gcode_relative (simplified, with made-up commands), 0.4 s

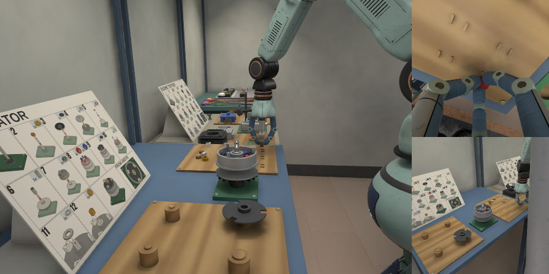R 419 -155 39, 1 0 -100, 30 -95 0, 6, tips 0 -8 144, 12 5 145, -11 4 146. Base. Camera 97 789 342, 48 -83 -27, -87 -49 -4

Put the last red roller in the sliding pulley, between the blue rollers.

G91 G1 X-4.0 Y71.5 Z39.6 A4.2 B-1.5 C-11.4 S0.0
M100 (middle) 1.2 0.2 -0.8
